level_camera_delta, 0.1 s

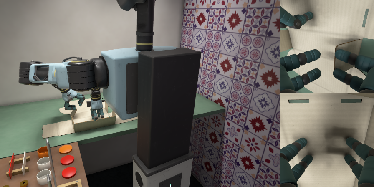R -246 591 1052, 0 100 0, 41 0 -91, 68, tips 19 -43 131, 19 41 130, -19 42 131, -19 -37 130. L -371 547 1116, 39 90 18, -82 43 -37, 21, tips 19 19 110, 19 -18 109, -19 -18 109, -19 18 109. Base. Camera 607, 1 37 93, 100 -1 0

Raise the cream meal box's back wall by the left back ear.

R501514501500500500505t500498500i500503501m500502500r500493501 L474481490490500519499t500499499i500500500m500500500r500500500 B500500500
